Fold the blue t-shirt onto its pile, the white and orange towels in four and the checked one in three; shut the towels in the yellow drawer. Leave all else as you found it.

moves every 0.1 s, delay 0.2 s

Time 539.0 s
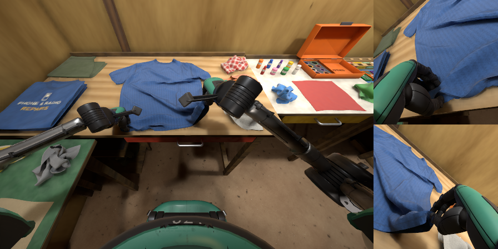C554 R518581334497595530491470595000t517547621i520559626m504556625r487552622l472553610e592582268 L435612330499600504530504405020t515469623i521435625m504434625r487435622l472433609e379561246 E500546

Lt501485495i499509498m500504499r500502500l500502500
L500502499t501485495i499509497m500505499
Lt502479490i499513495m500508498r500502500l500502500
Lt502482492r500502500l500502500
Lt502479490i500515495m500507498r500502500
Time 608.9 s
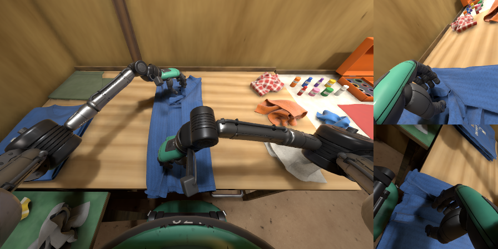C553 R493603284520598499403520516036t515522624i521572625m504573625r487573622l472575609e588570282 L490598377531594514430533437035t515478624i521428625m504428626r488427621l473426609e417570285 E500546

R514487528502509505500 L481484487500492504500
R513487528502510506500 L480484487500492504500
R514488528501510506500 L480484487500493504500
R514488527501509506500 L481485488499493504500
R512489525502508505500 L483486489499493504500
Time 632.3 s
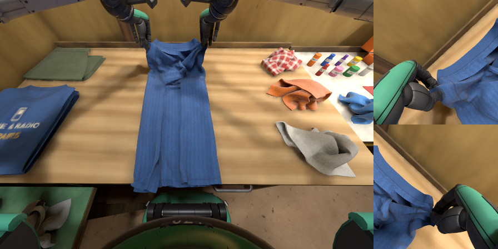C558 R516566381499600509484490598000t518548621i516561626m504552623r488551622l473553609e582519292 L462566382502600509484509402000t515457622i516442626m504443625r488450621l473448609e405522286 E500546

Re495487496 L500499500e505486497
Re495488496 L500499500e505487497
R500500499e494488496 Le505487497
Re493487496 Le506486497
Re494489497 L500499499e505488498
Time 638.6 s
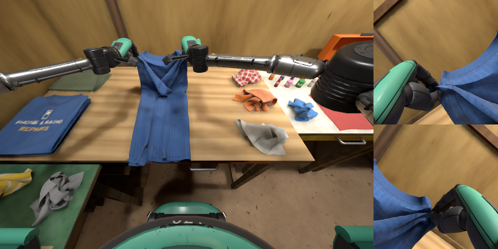C553 R496569398488577563486436575000t518549621i516561626m504552623r488551622l473553609e574533299 L442569399510576564489565425000t515457622i516442626m504443626r488450621l473448609e390536278 E500546

R492499512 L491499512 B487491500
R491499511 L491499511 B488491500
R491500511 L491499511 B488491499
R491500511 L492499511 B489491499
R493499510e484499502 L492499510 B489492500
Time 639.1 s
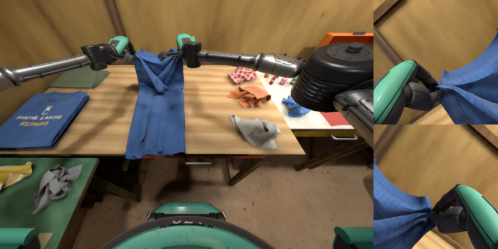C553 R491569404487577563485436575000t518549621i516561626m504552623r488551622l473553609e565534301 L436569405510576564489565425000t515457622i516442626m504443626r488450621l473448609e393535280 E500546

R493499509e484498501 L493499509 B490492500
R493499509 L493499509 B490493500
R493499508 L493499508 B491493500
R494500507 L494500507 B492494500
R495499506 L494499507 B493495500
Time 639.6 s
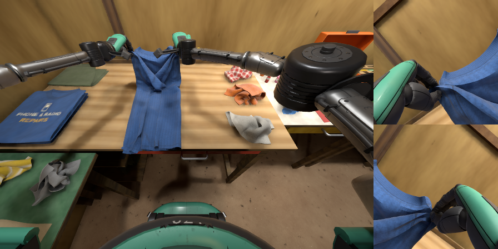C553 R487569410487577563485436575000t518549621i516561626m504552623r488551622l473553609e557535301 L432569411510576564489565425000t515457622i516442626m504443626r488450621l473448609e396535283 E500546

R496499506 L495499507 B494495500
R495499505 L495500505 B495496500
R496499504 L497500504 B495496500
R497500503 L497500503 B496497499
R498500502 L498500502 B497498499
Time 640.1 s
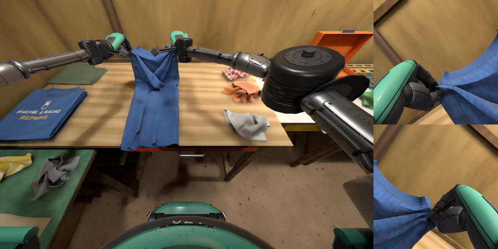C553 R484569413487577563485436575000t518549621i516561626m504552623r488551622l473553609e550536301 L430569414510576564489565425000t515457622i516442626m504443626r488450621l473448609e399535285 E500546

R500499502 L499499501
R499500501
hold
hold
hold
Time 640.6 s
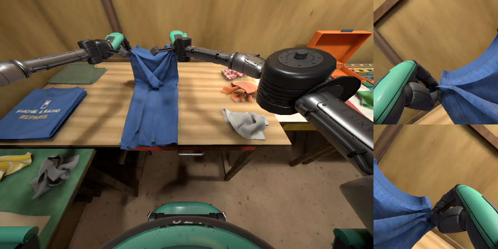C553 R483569414487577563485436575000t518549621i516561626m504552623r488551622l473553609e548537300 L429569415510576564489565425000t515457622i516442626m504443626r488450621l473448609e400534285 E500546

hold
hold
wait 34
R500497497 L500497497
R500493493 L500493493
R500487488500499500500 L500487488
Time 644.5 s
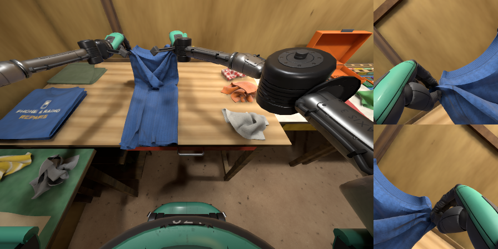C553 R483569414487577563485436575000t518549621i516561626m504552623r488551622l473553609e548537300 L429569415510576564489565425000t515457622i516442626m504443626r488450621l473448609e400534285 E500546

R501483484 L500483483
R501480481500499500500 L501480479
R500478479500499500500 L501478477
R500477478500498500500 L501478477
R501478478e520483497 L501478477
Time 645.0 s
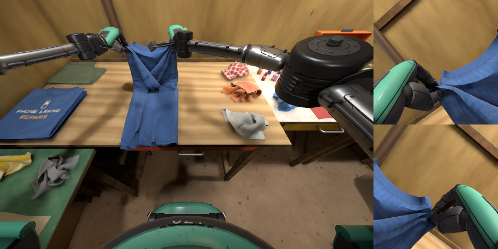C553 R483561406487577563484436575000t518549621i516561626m504552623r488551622l473553609e557532301 L429561407510576564489565425000t515457622i516442626m504443626r488450621l473448609e394530280 E500546

R501478479500499500500e516483497 L501478477
R500478479500499500500e515485496 L501478477
R500479478e516487495 L500479478499500500500
R501481478500499500500e514489496 L501480478
R501486478499498500500e515490495 L501486477
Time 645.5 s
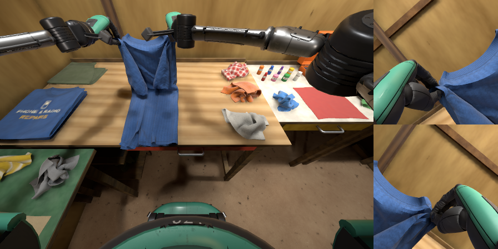C553 R484550395485576563483435574000t518549621i516561626m504552623r488551622l473553609e567524299 L430550395510576564489565425000t515457622i516442626m504443626r488450621l473448609e386523270 E500546

R500493478 L501494476
R500502478499499499500 L501503476
R501511477499499499500 L501510476
R501516477498499499500 L501516476
R501519477498499500500e509503498 L501518476
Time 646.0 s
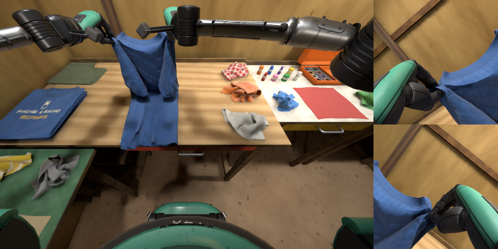C553 R484546383484577562480436574000t518549621i516561626m504552623r488551622l473553609e574520297 L430546382510576564489565425000t515457622i516442626m504443626r488450621l473448609e380523260 E500546

R500519476498499500500 L501519476
R500519476 L501519475
R500519476498499499500 L501519475
R501520477498499499500 L501520475
R501520477498499499500e504505499 L501520475
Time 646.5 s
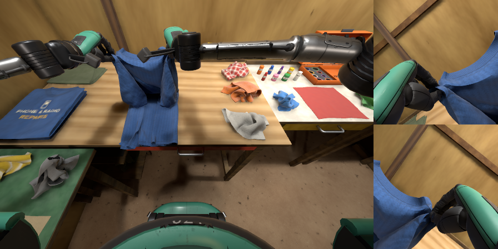C553 R484556370483579560479438576000t518549621i516561626m504552623r488551622l473553609e579523296 L430556369510576564489565425000t515457622i516442626m504443626r488450621l473448609e375529250 E500546

R501520477498499500500e503504499 L501519476
R501520476498499500500 L501519476
R500520476498499499500 L501520475
R500520476498499499500 L501520475
R501520477498499499500 L501520476
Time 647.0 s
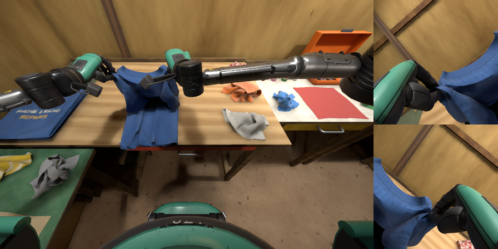C553 R485567357483581556477441578000t518549621i516561626m504552623r488551622l473553609e582527295 L431567356510576564489565425000t515457622i516442626m504443626r488450621l473448609e373534240 E500546

R501520477e501508500 L501520476
R500520477499499500500e500507500 L501521477
R500522477 L501522477499500500500
R501522478499499500500 L501521477e501505484
R501523478 L501521478498500500500
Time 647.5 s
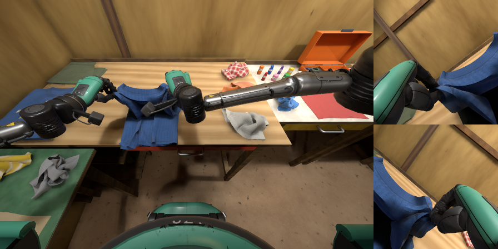C553 R485578344483582554475443578000t518549621i516561626m504552623r488551622l473553609e583532295 L431578343509576564489565424000t515457622i516442626m504443626r488450621l473448609e372537230 E500546

R500522478 L501521478
R500522478500499499500e497511500 L501522477
R501522478e497510500 L500522478499500500500
R500522477500499500500e496513500 L501522478e500496493
R500523477500499500500e496516500 L501523477498500500500e500495495
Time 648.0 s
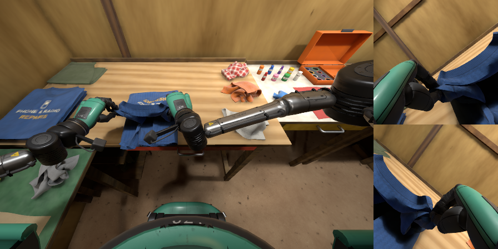C553 R486590333483583554474444578000t518549621i516561626m504552623r488551622l473553609e583539295 L431590331509578562489563423000t515457622i516442626m504443626r488450621l473448609e372538222 E500546

R500522478500498500500e496514500 L501522478e500495495
R501522479e495513500 L500521479e500496497
R501520480e495514499 L500520479499501500500e500497499
R500517482500499500500e495513499 L500517482e500497500
R500513486e496509499 L500513487499500500500e500498502
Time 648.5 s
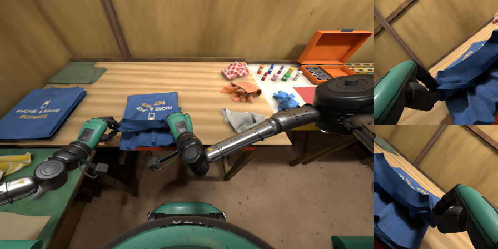C553 R486602321481582553472443578000t518549621i516561626m504552623r488551622l473553609e581546295 L432602319509579561489562422000t515457622i516442626m504443626r488450621l473448609e372536219 E500546

R501509491 L501509491e500499502
R500504496
L500501499499500501500
hold
hold
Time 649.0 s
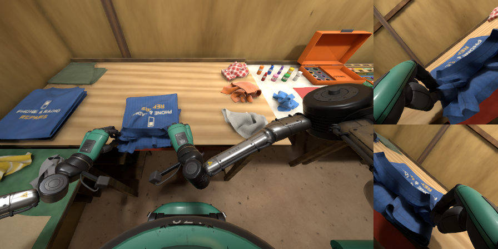C553 R486608316481582553472443577000t518549621i516561626m504552623r488551622l473553609e579551295 L432607314509579560488561421000t515457622i516442626m504443626r488450621l473448609e372535220 E500546

hold
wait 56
R501500500501500501500 L499500499502500499500
R501501500503500501500 L499501499503500499500
R501502500506500502500 L498502499504500499500
R501502500508500503500 L498503499506500499500
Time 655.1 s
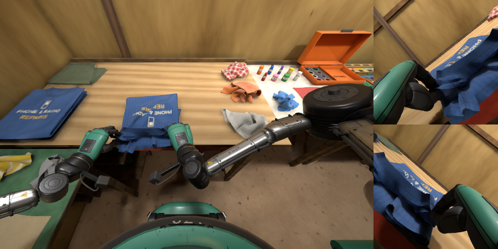C553 R486608316480582554472443577000t518549621i516561626m504552623r488551622l473553609e579551295 L432607314509579561488561422000t515457622i516442626m504443626r488450621l473448609e372535220 E500546

R501503500509500503500 L498503499507500499500
R501503499509500503500 L498502499507500499500
R501502500507500502500 L499501499505500499500
R501501500505500502500t501520488i504477491l500499500 L500501499503500500500
Rt500517490 L500501500502500500500
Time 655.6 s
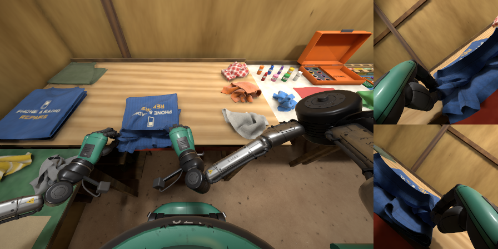C553 R486608316477573564475431568000t519551620i516561626m504552623r488551622l473553609e578555294 L431608314511572569489569429000t515457622i516442626m504443626r488450621l473448609e372537223 E500546

Rm500497499
hold
hold
R500500500t498518490i499477491r500499500 B499500500
B492499501
B482499501
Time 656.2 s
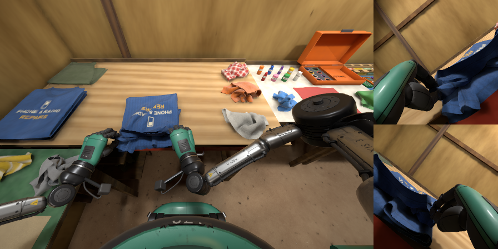C553 R486609316475569568476428565000t522553619i520560626m504547621r488551622l473552609e577556294 L431609314511570571490572431000t515457622i516442626m504443626r488450621l473448609e372537225 E500546

Rt501518489m500499500 L500498497 B477498502
Rl500499500 B484499501
Ri504476491
hold
Rm501499499r500499500
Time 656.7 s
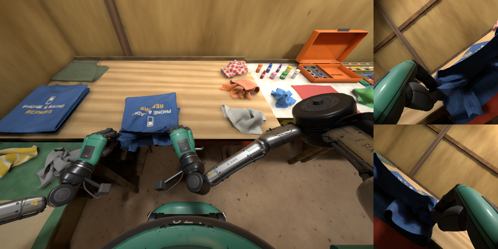C552 R486608317475569568476428565000t519554619i516560626m504547621r488550622l473552609e577557296 L431608315511569571489572432000t515457622i516442626m504443626r488450621l473448609e372538227 E500546

Rt499519488i500476490
Rm500499500
hold
Ri495477490
hold
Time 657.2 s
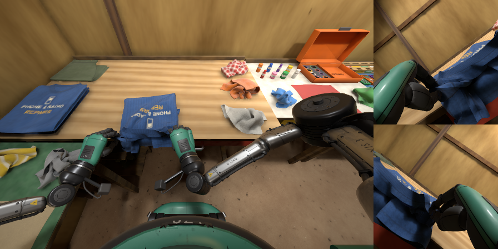C553 R486609316475570568476428565000t521554619i525559627m505546621r488549622l473551609e577556294 L431609314511570571489572431000t515457622i516442626m504443626r488450621l473448609e372537225 E500546

Rt503515491l500499500
hold
hold
Rt503511494i500479492m500502502r500501500l500501500 Lt503477489i504521492m501510496r500499500l500499500
Rt502498501i501487495m499507503r500505500l500505500 L500500499t502490497i504513496m500505498r500496500l500496500
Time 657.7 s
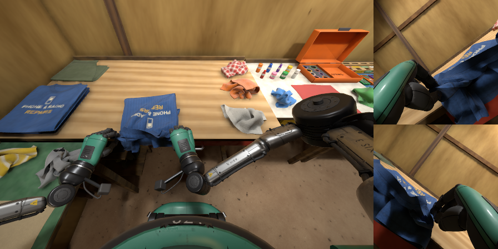C553 R486609316475570567476428565000t515556618i519559626m504545620r488549622l472551609e577556294 L431609314511570571490572431000t515457622i516442626m504443626r488450621l473448609e372537224 E500546

R500500499t500483505i502496498m499511504r500508500l499507500 Lt499503501i502503498m500501499r500493500l500494500
Rt500480505i502498499l501506500 Lt497506502i498500499m500501499r500493500
Rt499480505i501499500m499511504l500505500 L500499500t498506502l500495500
Ri500501501r500502500 Lt498505501
Rt500492501i501503500m501506501r500504500l500505500 L500499499t499506500i500497500m500498499r500497500l500495500
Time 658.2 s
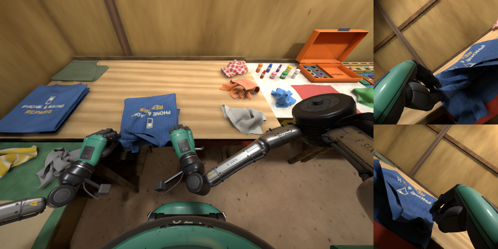C553 R486609316475570568476428565000t516550619i521558626m504550622r488556622l472557609e577557294 L431609314511570571490572431003t516461624i521443625m504442626r488444621l473443609e372537224 E500546

R501500499t500496501i500502500m501503501r500503500l500503500 L500500498t500501500i501500500m500500499r500499500l500499500
R501500498t500495501i500504500m501506501r500505500l500505500 L500501498t500504500i500495500m500495500r500495500l500495500
R501500497t500498501i500502500m500502500r500502500l500502500 L500501498t501499500i500499500m500498501r500498500l500499500
R501501497t500495501i500505500m500506500r500506500l500506500 L499500498t500505499i500493500m500493500r500493500l500493500
R501501498t501500500i500500499m500501499r500501500l500501500 L499500497t500500499i500499500m500499500r500500501l500499500
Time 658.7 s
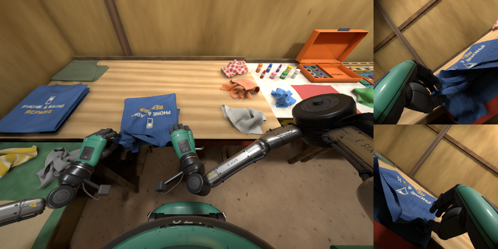C553 R487609316475569568476428565013t514533624i521561626m504560625r488560622l473562609e577557294 L431609313511570571490572431011t515467625i521441625m504441625r488440621l473438609e372537224 E500546

R501501498t501495500i500505499m500506500r500506500l500506500 L500501497t500505500i500495500m500495500r500495500l500495500
R501500498t501500500i500500499m500501500r500501500l499500500 L500501498t500501500i500499500m500499500r500499500l500499500
R501500498t500494500i500506500m500506500r500506500l500506500 L500500498t500507500i500493500m500493500r500493500l500493500e499499503
R501500498t500494500i500506500m500505500r500505500l500506500e503505497 L499500498t500507500i500493500m500494500r500494500l500494500
Rm500505500r500505500e504506497 L500501498i500494500
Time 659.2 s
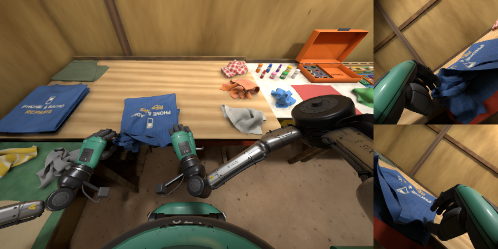C553 R487609314475570568476428565022t515528624i521565625m504566625r488566622l472568609e577557293 L430609312511570571490572431021t515471624i521435625m504435625r488435622l473433609e372537224 E500546

R501500499 Lr500497500
hold
hold
hold
hold
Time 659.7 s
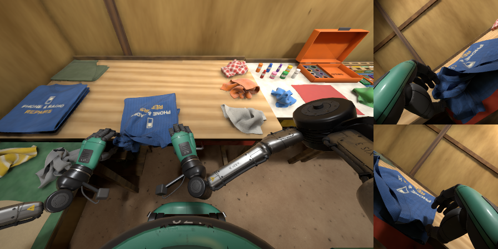C553 R487609314475569568476428565034t515523624i521571625m504571625r487572622l472574609e579559292 L430609311511570571490572431034t515478624i521429625m504429625r488428622l473427609e372536224 E500546

hold
R500497499499500500500 L497499500
R501494499497500499500 L492499500
R502489498495500498500 L486499500
R503485498492500497500 L482499501
R503482498491500496500 L477498502
R502481498490501496500e507483502 L476497503
R497483499491501497500e501485504 L478495507498499500500
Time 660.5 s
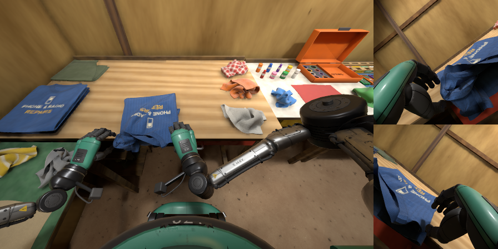C553 R488605313477575562474434571034t515523624i521571625m504571625r487572622l472574609e581555292 L425609311511570571489572431034t515478624i521429625m504429625r488428622l473427609e372534220 E500546

R491486502492501498500 L482492512497498500500
R486490505493501498500 L486490516496496501500
R483491507493501498500 L488487519495496501500
R482492507493501498500 L489486521495496501500
R481492508494501498500 L489486520495496501500
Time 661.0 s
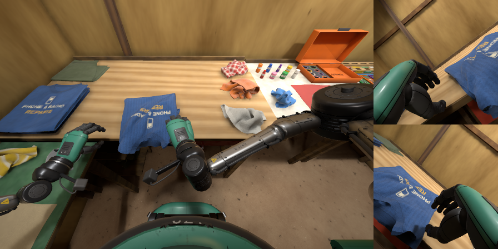C553 R486598313482585550472447580034t515523624i521571625m504571625r487572622l472574609e581550294 L414606316509572568491569428034t515478624i521428625m504429625r488428622l473427609e373531215 E500546

R481492507494501498500e481494507 L490486520495496500500
R481492507494502498500 L490486521495496500500
R481492508494502498500 L490486521495496501500
R481493508494501498500 L490486521495496501500
R480494507494501498500 L491487521494495500500
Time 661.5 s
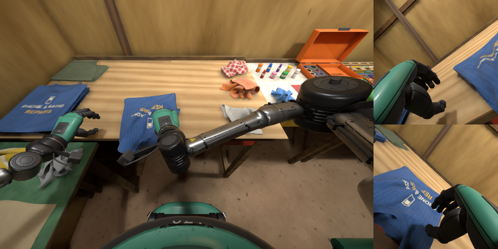C553 R476594316487591539472459587034t515523624i521571625m504571625r487572622l472574609e571548298 L408599327504579561496561421034t515478624i521428625m504429625r488428622l473427609e373530215 E500546

R480496506494501498500 L494488522494495500500
R479498506493501498500e478497502 L496490524495494500500
R478499506493501499500e478497501 L497490525495494500500
R478498506494502499500 L498489525494494500500
R478500506494502498500 L498490524494494500500
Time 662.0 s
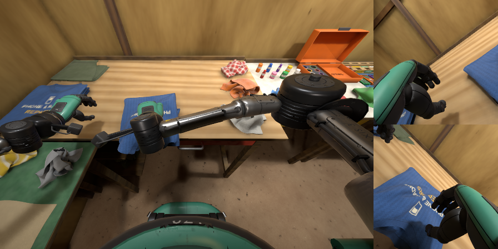C553 R465592320492596528473471592034t515523624i521571625m504571625r487572622l472574609e560547299 L404592339498585553503553415034t515478624i521428625m504429625r488428622l473427609e372531222 E500546

R478499506493501498500 L498490525495494499500
R479499506493501499500 L498490525495494499500
R480499505494501499500 L499490523495495500500
R482500504495501499500 L499491520495496500500
R487499503497501499500 L499493514497497500500
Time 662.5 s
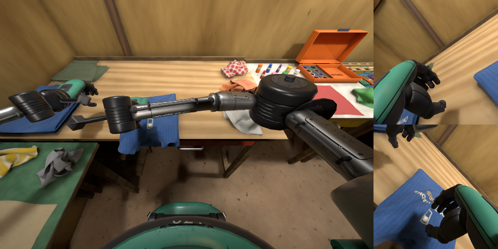C553 R453592323496599516475484595034t515523624i521571625m504571625r487572622l472574609e548548299 L403588352494590544513544411034t515478624i521428625m504429625r488428622l473427609e372535235 E500546

R492499502498501500500 L499495509498498500500
R497499501
R499500500500500500500 L501499501
hold
hold
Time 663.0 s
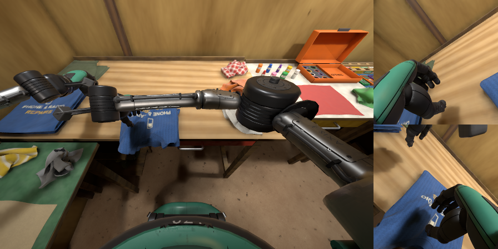C553 R447592324497600509476490597034t515523624i521571625m504571625r487572622l472574609e541548298 L402585359493592538518538409034t515478624i521428625m504429625r488428622l473427609e373538242 E500546

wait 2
Lt500502500i500497500m500499500
Lt500515501i500482499m500489500r500496500l500499500
Lt500536498i500462494m500471498r500483500l499489499
Lt500549487i500453486m500454490r499461494l498476495
Lt499542483i500460483m500457486r500453487l497462486
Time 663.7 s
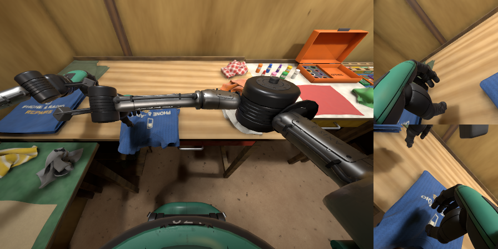C553 R447592324498599510476490597034t515523624i521571625m504571625r487572622l472574609e541548298 L402585359493592538518539409049t515485625i521419625m504423626r488426622l473426609e373538242 E500546

Lt498526484m500468484r500459483l495459476
Lt501511491i500489493m500484490l499472479
Lt501505495i500496497r500490493
Ll501496495
R503499500
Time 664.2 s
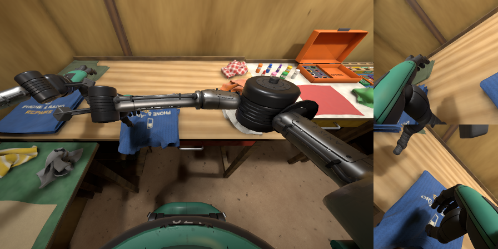C553 R447592324498599510476490597034t515523624i521571625m504571625r487572622l472574609e541548298 L402585359493592538518539409096t514535608i521371608m504371609r487371606l469377586e373538242 E500546

R508497501e508496503 L502499500500502500500
R517495502e517495504 L504499500499506501500
R526494503e526496504 L506498500498509501500
R534492504e534497504 L507497500497511501500
R539491505e539497503 L509498500496513501500
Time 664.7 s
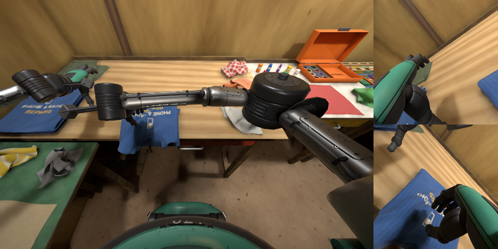C553 R452591324498599510476490597034t515523624i521571625m504571625r487572622l472574609e544546299 L403585359494593537512538408096t515537606i521370607m504370608r487370604l469375583e373538242 E500546

R542490505500499500500e542496500 L510498501495515501500
R542489505e542495497 L510498501496515500500
R542490505e541495495 L509498500496514501500
R542490505e541495492 L508499500496514501500
R542490505e541496489 L509498501496515501500
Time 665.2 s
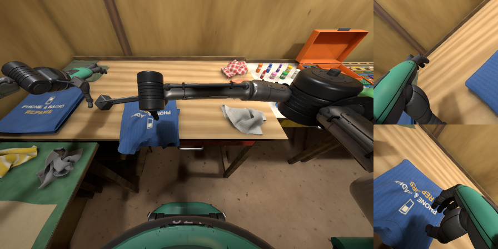C553 R473586327497599510475489596034t515523624i521571625m504571625r487572622l472574609e565544299 L408584359501595531488531406096t515537606i521370607m504370608r487370604l469375583e373537242 E500546

R542490505e540495487 L509497501496514501500
R542491505499500499500e539495485 L510498500496514501500
R542490506e538494482 L510498500496515501500
R542489505e538494479 L509498501496515501500
R542490505500499500500e537494476 L509498501496514501500
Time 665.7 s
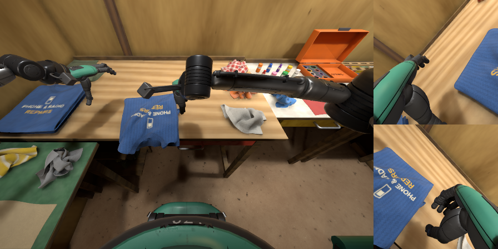C553 R496581330497599510475490596034t515523624i521571625m504571625r487572622l472574609e587542293 L413583359506597522463523410096t515537606i521370607m504370608r487370604l469375583e374538246 E500546

R542490505 L510498500496514501500
R541490505 L510498500496514501500
R540493504 L511501500497515501500
R539495504 L513503499498515501500
R537497503 L515505498498514501500
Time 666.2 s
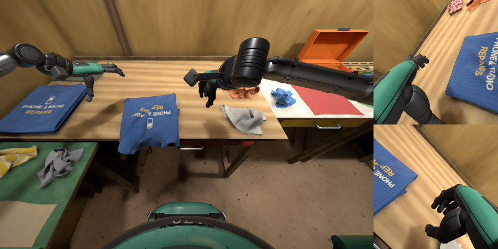C553 R518575333497599510474489596034t515523624i521571625m504571625r487572622l472574609e606539280 L419582359509599513439516422096t515537606i521370607m504370608r487370604l469375583e376539253 E500546

R536498502 L516507497499514502500
R536500502 L516508496499515502500
R536500502 L516507496499515502500e507501514
R535500502 L517507497499515502500
R535500502 L517507497500514502500
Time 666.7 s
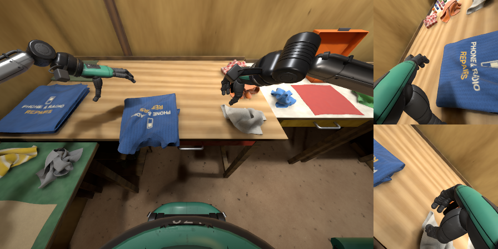C553 R538574335497599510474490596034t515523624i521571625m504571625r487572622l472574609e619538264 L427586357509599508420512442096t515537606i521370607m504370608r487370604l469375583e380542260 E500546

R535500502 L517509496499514502500
R535499501 L517508496499515502500
R535499501 L517508497499515502500
R536500502 L517508497499515502500
R536500502 L517508497499514502500
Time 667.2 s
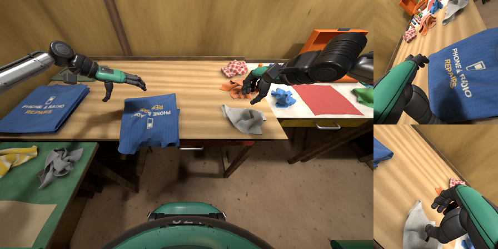C553 R557574336497599510474490596034t515523624i521571625m504571625r487572622l472574609e625536249 L436590355507600505406508466096t515537606i521370607m504370608r487370604l469375583e384544268 E500546

R535500502 L517507497500514502500
R535499502 L516507497500515502500
R535499502 L517508496499515502500
R535500502 L517508496499514502500
R535500502 L517508497499514502500e514500514
